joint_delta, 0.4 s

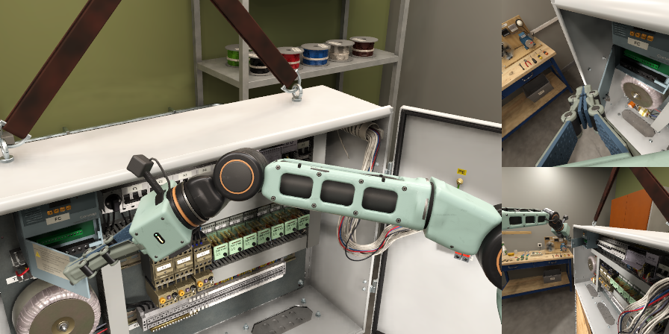R joints -8 17 39 72 8 39 -22, 531 479 1447, 44 72 -54, 85 -53 -1, 0. Torso joints 427. Camera -115 602 1899, 76 -49 -43, -54 -84 0

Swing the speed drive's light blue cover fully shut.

R681505633599655364309500
